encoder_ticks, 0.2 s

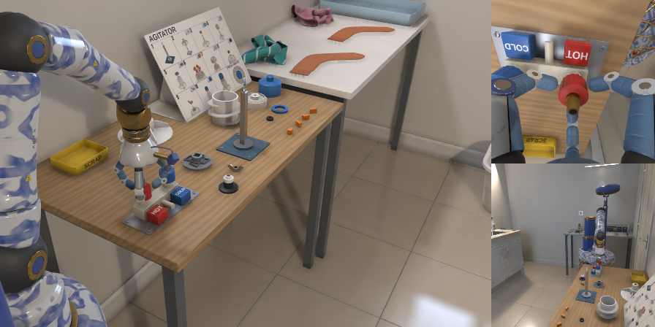R joints 26 13 -6 118 2 48 -150, 390 -197 69, 1 -1 -100, -46 89 -1, 45, tips 0 -31 133, 25 16 132, -28 15 134. Torso joints 406. Base. Camera -594 -274 751, 84 -14 -53, -15 -99 2
2341,2200,1982,3387,2069,2597,342,45,0,-31,133,25,16,132,-28,15,134,406,0,0,2048

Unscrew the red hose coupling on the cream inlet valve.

2300,2200,1936,3390,2083,2593,650,47,0,-31,132,27,16,132,-28,15,132,406,0,0,2048
